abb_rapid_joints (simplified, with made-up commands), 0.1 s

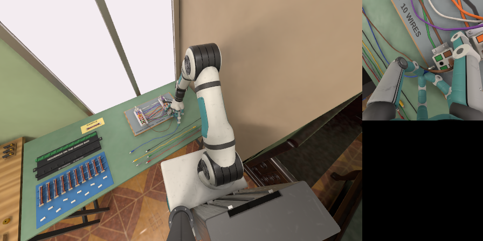R joints 2 46 102 22 48 52, 533 55 27, -22 28 -93, 28 -90 -34, 4, tips 0 -9 133, 89 -29 145, 6 8 133, -6 7 133, -89 -29 145. Torso joints 701. Base. Camera 8 167 832, 50 -16 -85, -29 -96 0
MoveAbsJ [1.8,45.9,102.3,22.0,47.5,52.4], v10, fine, tool0;
g_MoveTo 3.5;
Set_thumb [0.0,-9.4,132.7];
Set_index [89.2,-29.3,145.1];
Set_middle [6.5,8.4,133.5];
Set_ring [-6.3,6.8,132.9];
Set_little [-89.4,-29.0,144.7];
Set_torso [700.7];
Set_base [0.0,0.0,0.0];

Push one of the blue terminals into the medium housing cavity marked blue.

MoveAbsJ [1.5,46.4,101.0,21.8,48.1,53.0], v60, fine, tool0;
g_MoveTo 0.0;
Set_thumb [0.0,-4.3,128.7];
Set_index [89.1,-29.4,145.2];
Set_middle [2.4,3.4,129.4];
Set_ring [-2.2,2.8,128.9];
Set_little [-89.1,-28.8,144.9];
Set_base [-0.1,0.0,0.0];
